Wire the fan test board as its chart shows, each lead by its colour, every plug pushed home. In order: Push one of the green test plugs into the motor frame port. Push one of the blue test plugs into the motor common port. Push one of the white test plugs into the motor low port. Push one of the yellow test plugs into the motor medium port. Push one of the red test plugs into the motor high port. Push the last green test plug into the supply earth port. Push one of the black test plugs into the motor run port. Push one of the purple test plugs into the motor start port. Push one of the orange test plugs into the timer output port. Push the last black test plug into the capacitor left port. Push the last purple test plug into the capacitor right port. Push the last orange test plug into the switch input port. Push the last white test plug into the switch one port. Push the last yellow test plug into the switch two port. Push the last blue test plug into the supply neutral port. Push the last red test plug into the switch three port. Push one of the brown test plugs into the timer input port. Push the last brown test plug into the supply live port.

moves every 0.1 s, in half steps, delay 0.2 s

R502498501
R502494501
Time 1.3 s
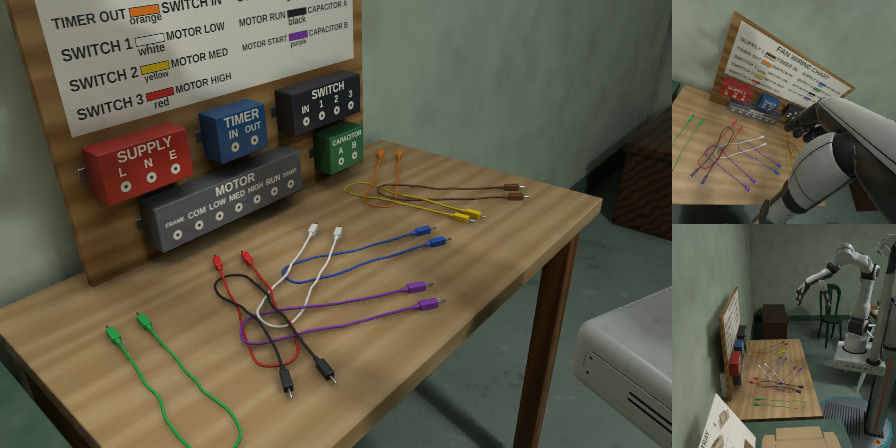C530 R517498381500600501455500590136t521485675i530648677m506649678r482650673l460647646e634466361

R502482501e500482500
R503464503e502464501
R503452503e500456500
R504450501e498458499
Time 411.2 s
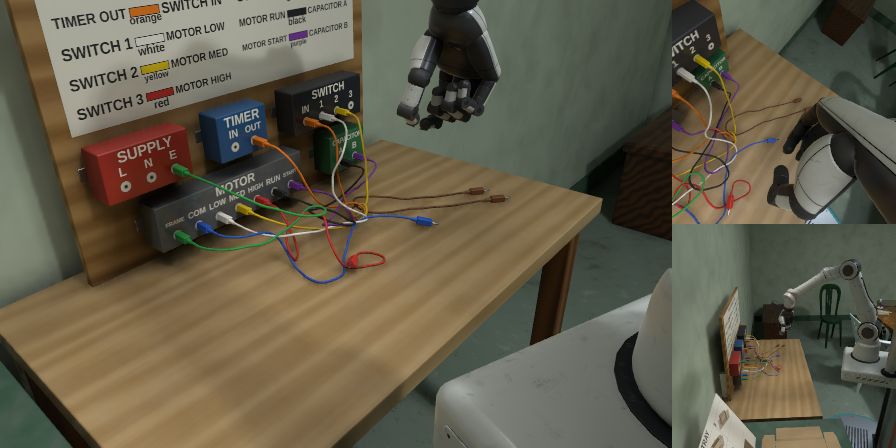C530 R529576457464591479561540569010t525544654i525589656m509561605r486557594l470556584e562455358

R501506503502534488500
R503508503502534488500
R501512503502534488500
R499512502504534489500
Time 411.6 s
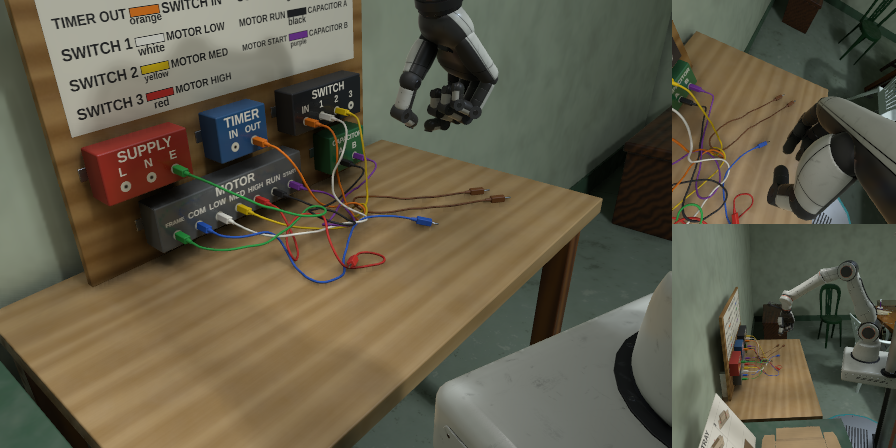C530 R530578459468594490580532551010t525544654i525589656m509561605r486557594l470556584e558457360

R499512502504534489500
R497512501504534489500
R497514501505534487500
R497516501505534487500
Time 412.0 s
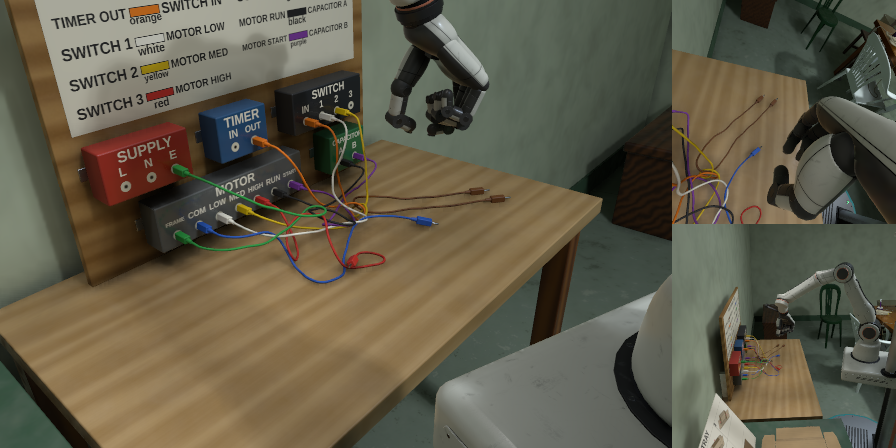C530 R530580461475597501593524529010t525544654i525589656m509561605r486557594l470556584e553460364

R497518501506534489500
R497518501506534489500
R496520499506534487500
R496522501506534487500
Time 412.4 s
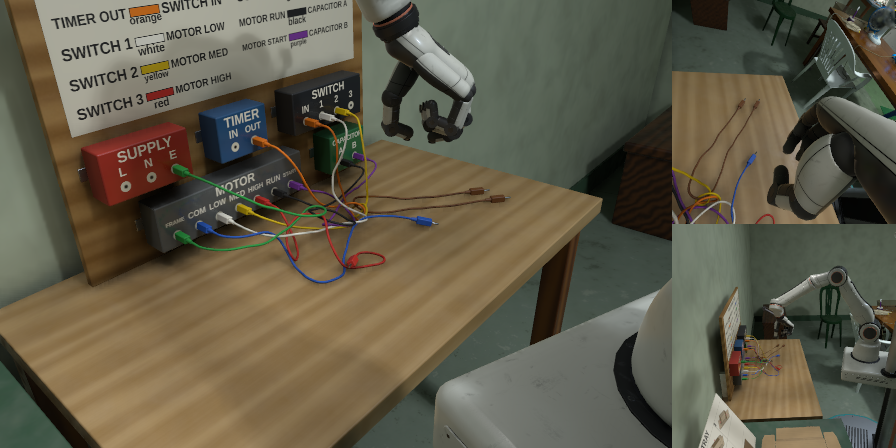C530 R530584462487598512599513501010t525544654i525589656m509561605r486557594l470556584e548466370

R495524502506532487500
R495526502508532488500
R493528502508534488500
R493530502508534490500
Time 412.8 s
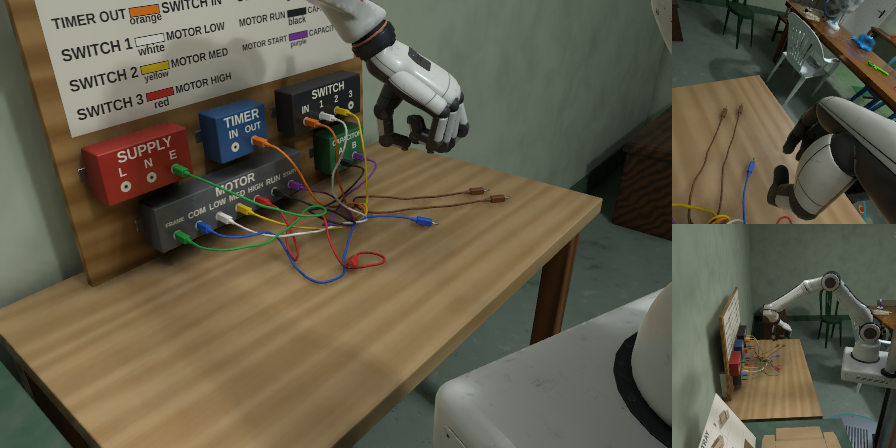C530 R530589463499598519598505479010t525544654i525589656m509561605r486557594l470556584e541474377

R492534504508534490500
R492536506510532489500
R491538507510532489500
R490540505510532491500
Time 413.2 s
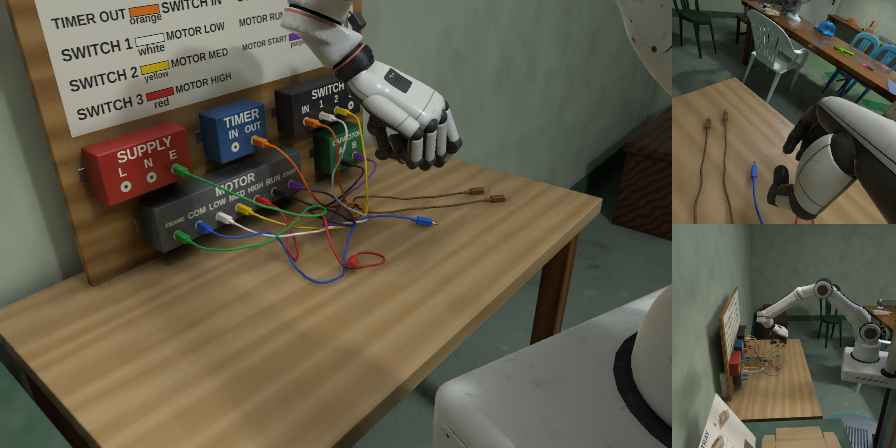C530 R528596465515596525588499452010t525544654i525589656m509561605r486557594l470556584e535486384

R492542506510532491500
R492544506512532489500
R492544506511532491500
R492540504511528493500
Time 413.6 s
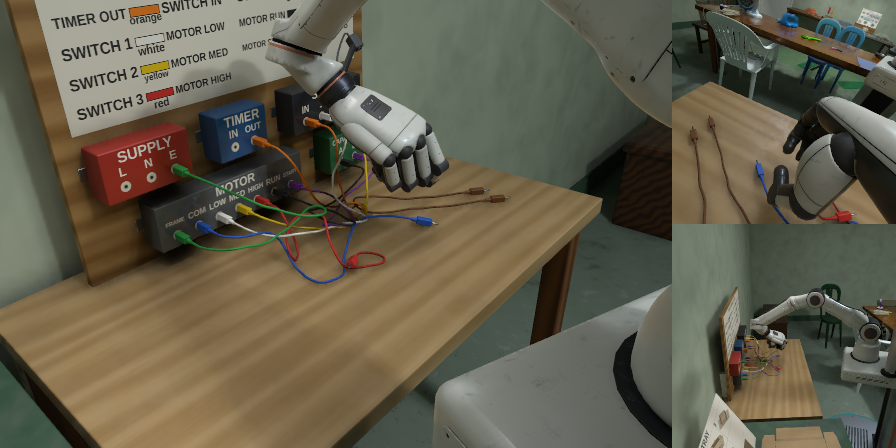C530 R527604466528592526575496434010t525544654i525589656m509561605r486557594l470556584e530502391

R495536502509526493500
R496530501508520494500
R497522501508514496500
R500508500504506499500
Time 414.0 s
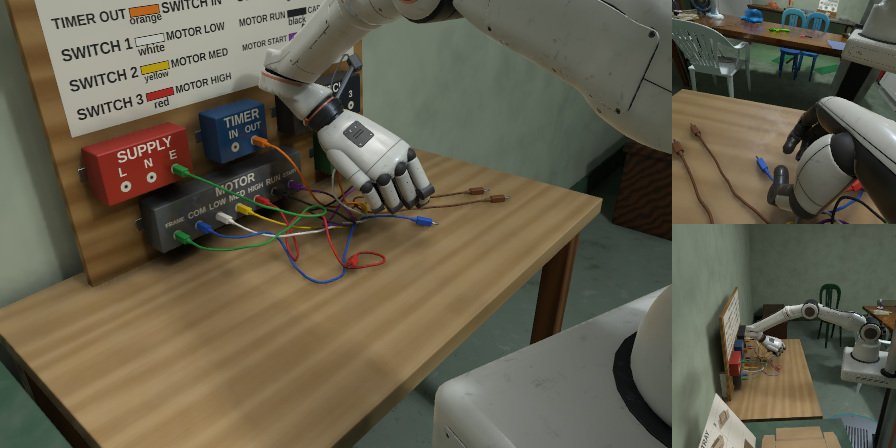C530 R525613467540588526558497419010t525544654i525589656m509561605r486557594l470556584e527517395

hold
R502498501
hold
R503498499500500500500
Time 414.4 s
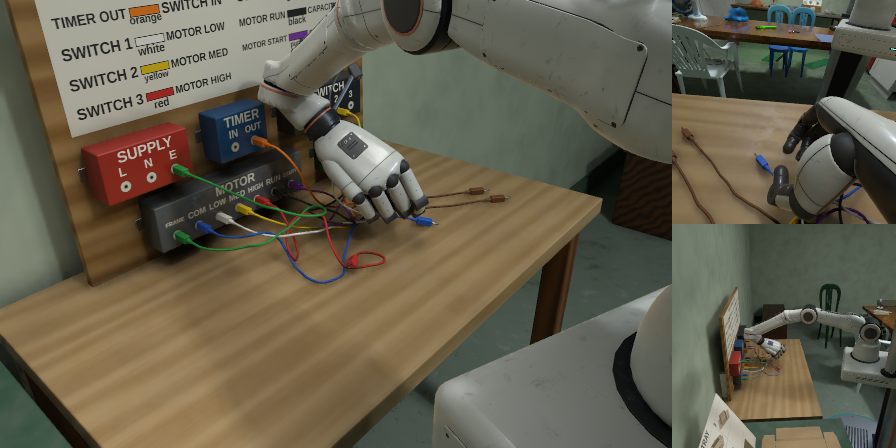C530 R525615467542587526555499416010t525544654i525589656m509561605r486557594l470556584e527519396

hold
R504500499t500498500i500502500
R520508505500496500500
R537516509500494500500
R542522512500494500500
